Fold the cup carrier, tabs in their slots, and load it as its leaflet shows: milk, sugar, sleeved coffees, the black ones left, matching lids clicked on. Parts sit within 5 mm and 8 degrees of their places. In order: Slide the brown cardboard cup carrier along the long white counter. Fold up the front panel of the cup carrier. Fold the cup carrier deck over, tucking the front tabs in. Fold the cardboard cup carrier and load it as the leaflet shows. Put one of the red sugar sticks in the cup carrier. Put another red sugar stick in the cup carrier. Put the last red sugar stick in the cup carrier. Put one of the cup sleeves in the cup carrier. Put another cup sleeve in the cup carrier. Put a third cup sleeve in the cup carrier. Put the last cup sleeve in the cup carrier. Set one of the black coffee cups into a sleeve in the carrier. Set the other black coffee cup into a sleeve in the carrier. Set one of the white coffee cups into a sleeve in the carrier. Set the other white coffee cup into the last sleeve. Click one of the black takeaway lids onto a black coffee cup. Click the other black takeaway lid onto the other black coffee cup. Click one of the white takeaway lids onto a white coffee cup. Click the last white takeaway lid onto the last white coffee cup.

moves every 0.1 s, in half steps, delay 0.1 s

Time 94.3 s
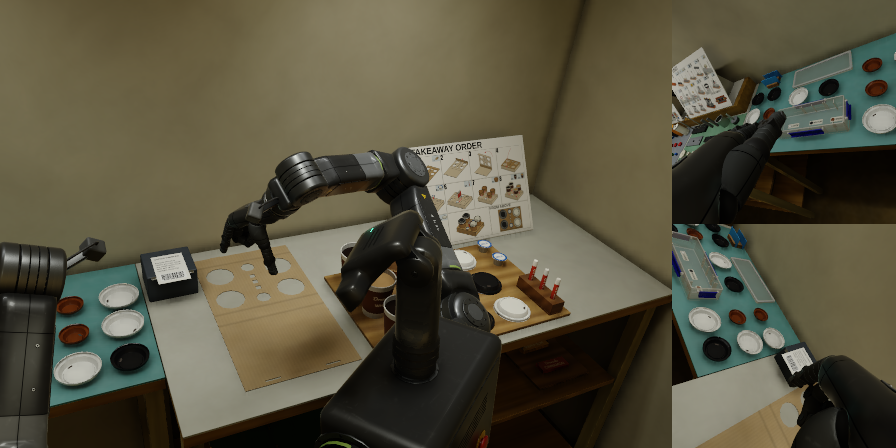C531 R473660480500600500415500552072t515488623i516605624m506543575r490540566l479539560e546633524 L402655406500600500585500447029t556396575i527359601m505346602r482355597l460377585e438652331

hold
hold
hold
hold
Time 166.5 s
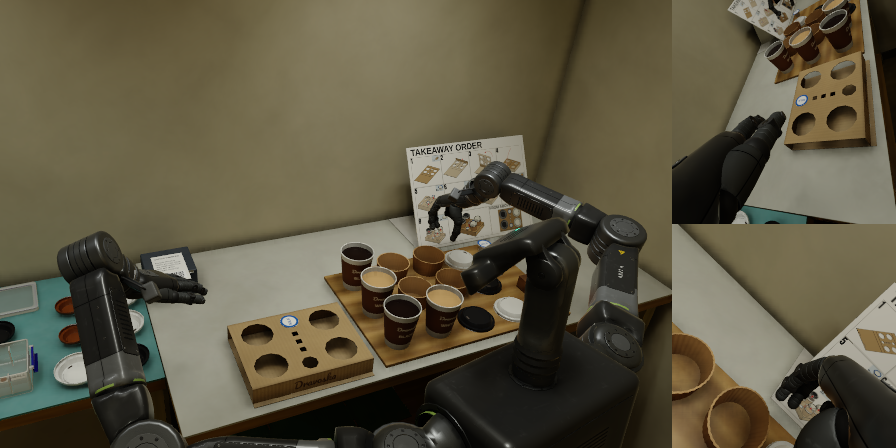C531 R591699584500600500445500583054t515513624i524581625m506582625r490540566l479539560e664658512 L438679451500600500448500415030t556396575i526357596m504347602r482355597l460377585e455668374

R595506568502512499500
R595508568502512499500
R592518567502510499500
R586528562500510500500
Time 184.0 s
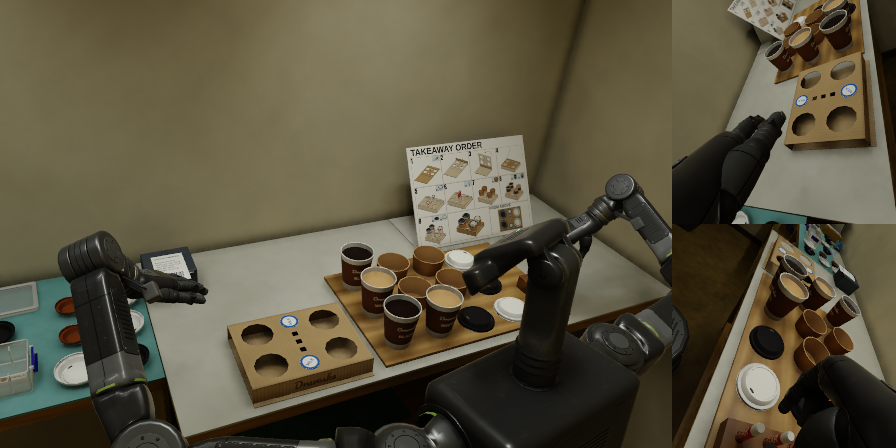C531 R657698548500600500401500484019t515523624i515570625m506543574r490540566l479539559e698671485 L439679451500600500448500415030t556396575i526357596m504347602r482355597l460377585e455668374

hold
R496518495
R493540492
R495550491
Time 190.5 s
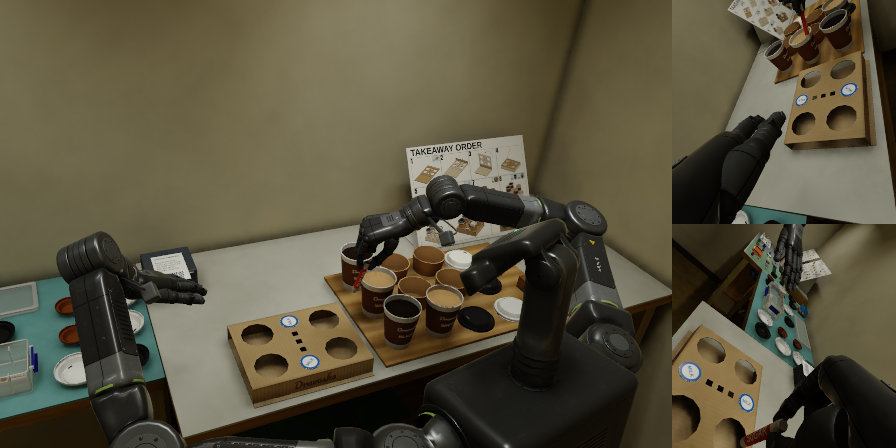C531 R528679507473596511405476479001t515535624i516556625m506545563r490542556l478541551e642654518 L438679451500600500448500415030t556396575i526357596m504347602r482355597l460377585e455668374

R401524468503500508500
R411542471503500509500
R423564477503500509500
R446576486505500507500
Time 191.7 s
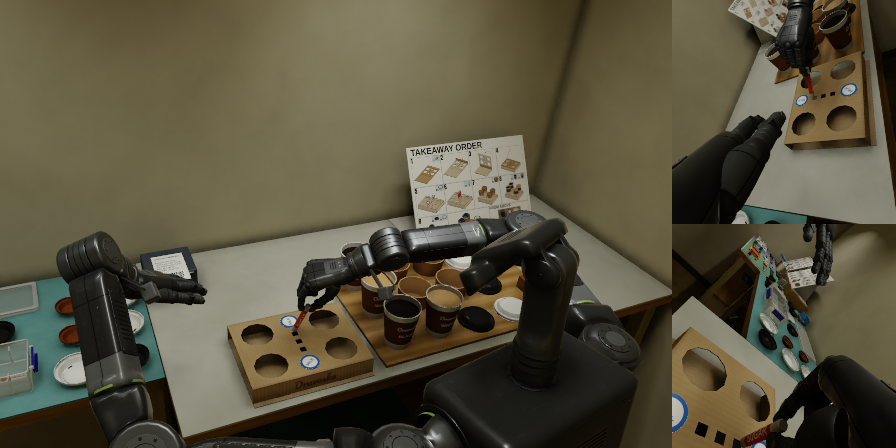C531 R501702499465593513408469478001t515535624i516556625m506545563r490542556l478541551e616662518 L438679451500600500447500415030t556396575i526357596m504347602r482355597l460377585e455668374

hold
hold
R506496500
hold
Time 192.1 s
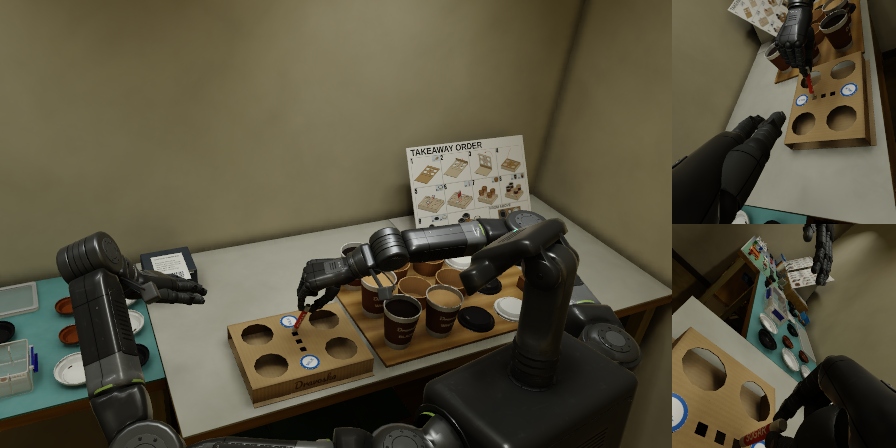C531 R501702499465593513408469478001t516535624i516556625m506545563r490543556l478541551e616662518 L438679451500600500448500415030t556396575i526357596m504347602r482355597l460377585e455668374

R506498500
R504498501
hold
hold
R502502499501500504500
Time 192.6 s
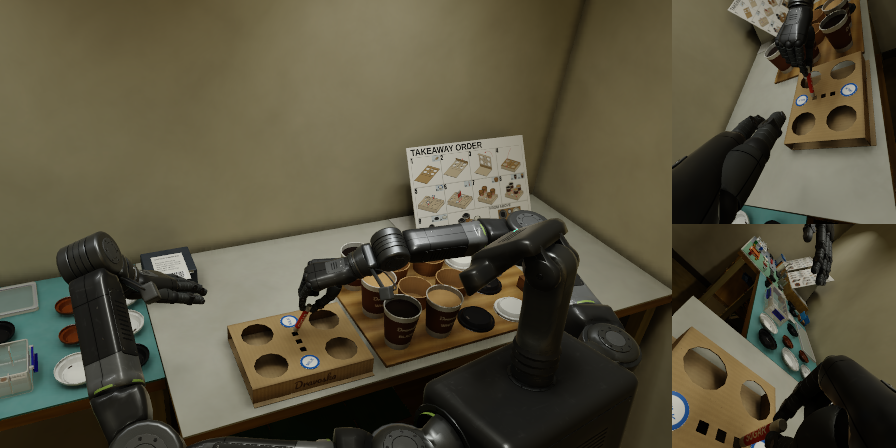C531 R502702499465593513408469477001t516535624i516556625m506545563r490543556l478541551e617662518 L438679451500600500448500415030t556396575i526357596m504347602r482355597l460377585e455668374

R502506499500500506500
R502508499
R503506501
R506504498
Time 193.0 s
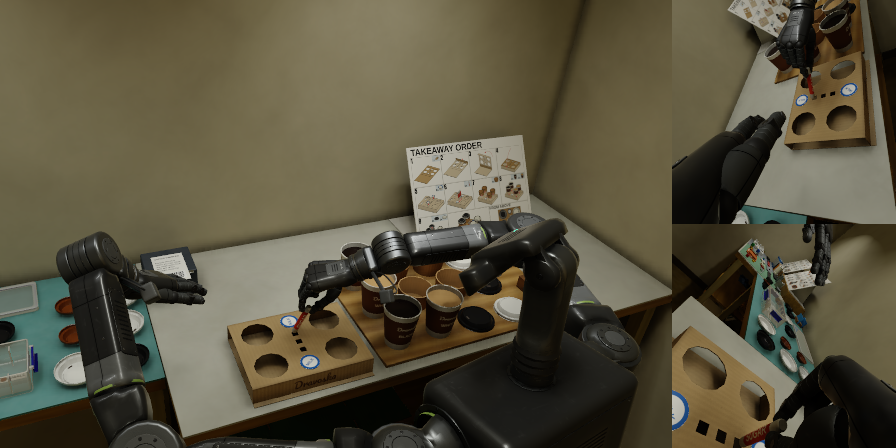C531 R502703499463592514409466478001t516535624i516556625m506545563r490543556l478541551e618664519 L438679451500600500448500415030t556396575i526357596m504347602r482355597l460377585e455668374

R508502497t501517494
R509500497501500502500
R509500497
R509500497
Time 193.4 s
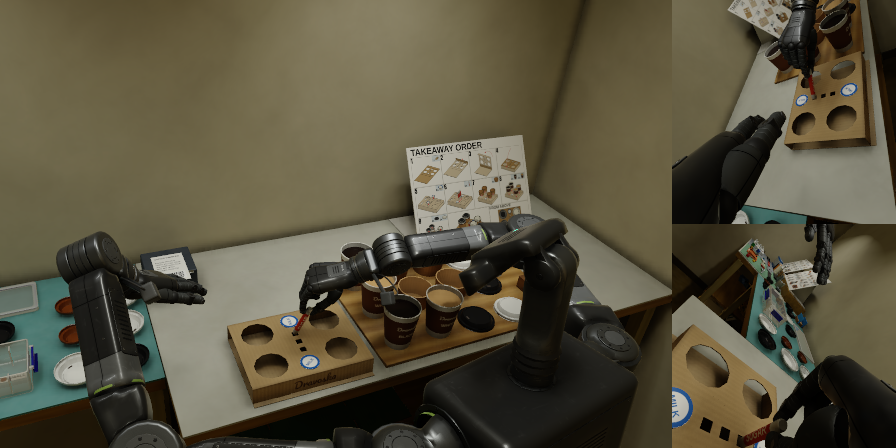C531 R502704499463592514409466478001t516535624i516556625m506545563r490543556l478541551e618665519 L438679451500600500447500415030t556396575i526357596m504347602r482355597l460377585e455668374

R506498498499500498500
R495498504495500487500
R482496509490500474500
R474496510488500466500
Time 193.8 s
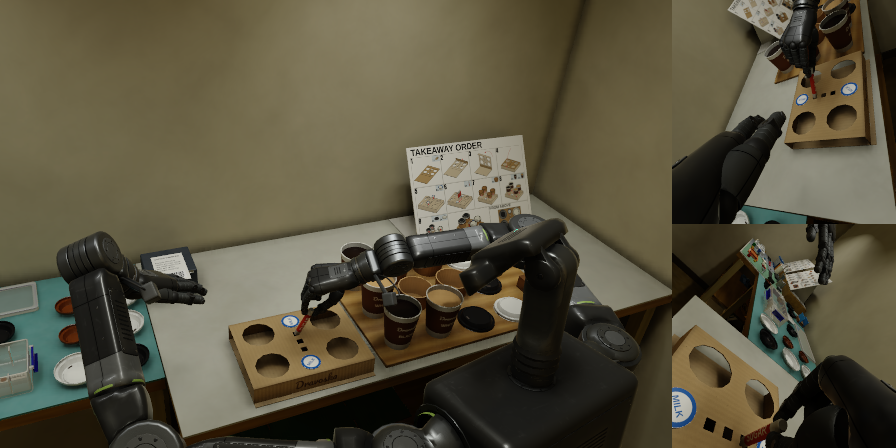C531 R503704499465593513408468478001t516535624i516556625m506545563r490543556l478541551e618664519 L438679451500600500448500415030t556396575i526357596m504347602r482355597l460377585e455668374

R474498510486500467500
R474504510486500467500
R476512511487500469500
R485522505493500479500
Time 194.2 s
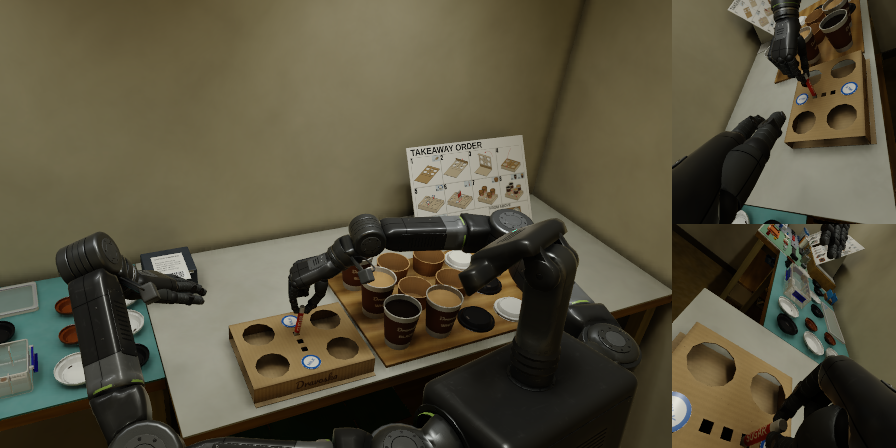C531 R498705501488599503403489480001t516535624i516556625m506545563r490543556l478541551e605661515 L438679451500600500448500415030t556396575i526357596m504347602r482355597l460377585e455668374

R494528502e480508492
R502528499e497508499
R504522499e500508500
R504514499
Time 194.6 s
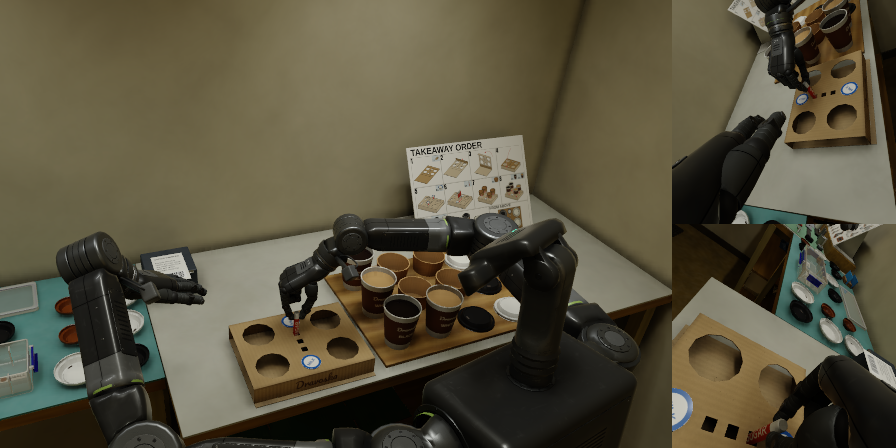C531 R496711502497600500402498480001t516535624i516556625m506545563r490543556l478541551e598662513 L438679451500600500447500415030t556396575i526357596m504347602r482355597l460377585e455668374

R502506499
hold
hold
hold
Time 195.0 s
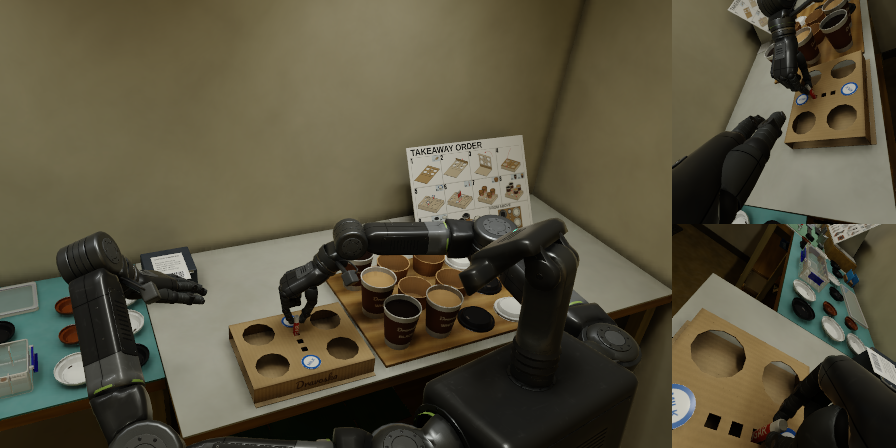C531 R496713502497600500402497480001t516535624i516556625m506545563r490543556l478541551e598663513 L438679451500600500448500415030t556396575i526357596m504347602r482355597l460377585e455668374

Rt501508498i501491497
Rt501500500i500499500
Rt500499500i500501500
Rt500499500i500501500
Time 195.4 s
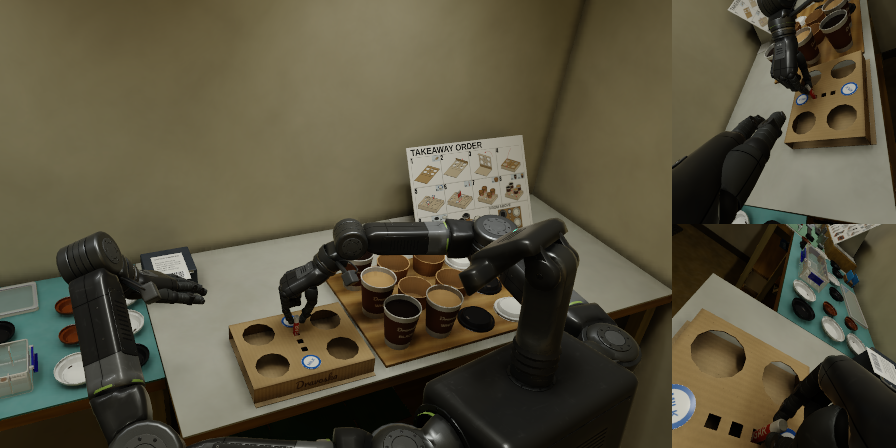C531 R496713502497600500402497480002t516534624i516556626m506545563r490543556l478541551e598663513 L438679451500600500448500415030t556396575i526357596m504347602r482355597l460377585e455668374

Rt500498500i500502500
Rt500498500i500503500
Rt500493500i499508499m500499504r500499502l500500502
Rt500495500r500498506l500499503
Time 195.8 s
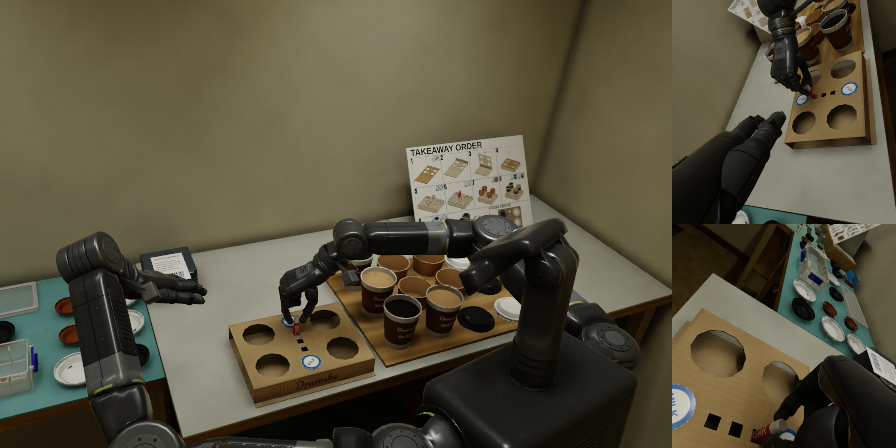C531 R496713502497600500402497480005t516531624i516559626m506545563r490543556l478541551e598663513 L438679451500600500448500415030t556396575i526357596m504347602r482355597l460377585e455668374

Rt499498500i499505500m500499508r500499505l501497504
Rt500501500m500500505l501498505
R504486501m500500503r500500502l500500503
R507468502m500500502r500500502l500500503
